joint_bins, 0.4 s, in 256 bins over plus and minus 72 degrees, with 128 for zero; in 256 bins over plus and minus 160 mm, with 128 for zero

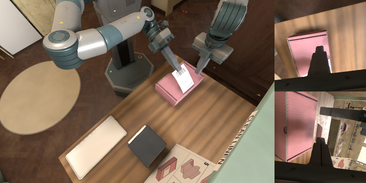R joints 96 23 -100 128 30 -89 10, 648 -4 154, 85 15 -50, 49 9 87, 0. L joints 105 20 -104 80 -77 84 -23, 694 91 119, 4 1 -100, 99 16 4, 0. Torso joints 638. Base. Camera 870 -313 633, -41 18 -89, 51 86 -6

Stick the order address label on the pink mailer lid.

120 127 122 132 113 122 133 0 127 122 129 122 128 128 129 0 128 128 128 128
